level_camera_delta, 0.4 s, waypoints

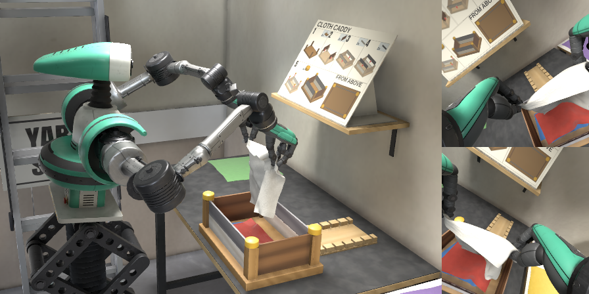R 165 527 1367, -6 99 13, 92 1 38, 0, tips 16 40 125, 25 49 125, 6 49 125, -10 43 56, -22 42 51. L 95 514 1525, 4 100 -8, -92 0 -39, 0, tips 13 -40 125, 24 -49 125, 7 -51 127, -10 -43 56, -22 -42 51. Base. Camera 1660, 1 34 94, 100 -2 0

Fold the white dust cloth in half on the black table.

R501500500t505541476i491480490m498480487r500500500l501499500 L500500500t507457475i494520490m497522486r500500500l500500500 B500500500
